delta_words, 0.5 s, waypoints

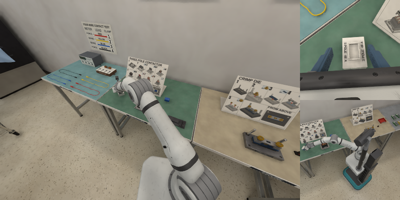R -298 625 740, -32 67 67, 90 0 43, 74. Base. Head 9 46. Camera 687, 0 72 69, 100 0 0

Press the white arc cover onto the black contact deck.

R right 3 down 17 away 14 cw 1 B500500500
